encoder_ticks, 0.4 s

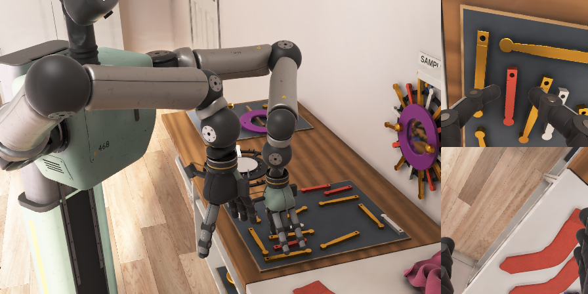R joints 127 20 -114 109 -69 29 87, 480 -75 268, 0 0 -100, 0 100 0, 126, tips 0 -75 145, 23 74 147, 0 74 147, -23 74 147. L joints 93 52 -110 121 -73 -8 122, 428 244 61, 2 -1 -100, -81 58 -2, 29, tips 0 24 145, 23 -99 132, 0 -23 147, -23 -99 132. Torso joints 697. Base. Camera 1048 -889 939, -52 74 -43, 83 56 -4
3491,2279,750,3288,1260,2379,3034,126,0,-75,145,23,74,147,0,74,147,-23,74,147,3110,2643,793,3427,1222,1955,3434,29,0,24,145,23,-99,132,0,-23,147,-23,-99,132,697,0,0,2048

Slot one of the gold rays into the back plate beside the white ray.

3492,2280,751,3289,1260,2379,3035,126,0,-75,145,23,74,147,0,74,147,-23,74,147,3082,2558,791,3358,1252,1949,3379,29,0,24,145,23,-103,128,0,-22,147,-23,-103,128,697,0,0,2048
